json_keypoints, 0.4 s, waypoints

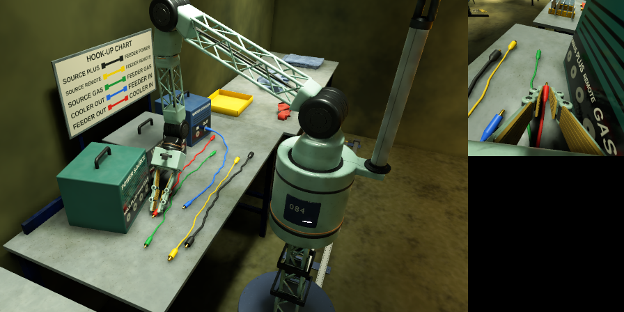R 213 -574 30, 66 9 -74, 14 -99 0, 20. Base. Camera 1152 140 1006, -79 -32 -53, -40 92 4
{"arm": {"points": [133.6, -584.8, 119.1, 210.6, -554.0, 30.1, 216.0, -593.3, 30.1]}, "base": [0.0, 0.0, 0.000]}

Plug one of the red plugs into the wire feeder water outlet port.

{"arm": {"points": [132.7, -585.2, 121.1, 211.0, -564.1, 32.0, 213.8, -583.9, 32.0]}, "base": [0.2, 0.0, 0.000]}
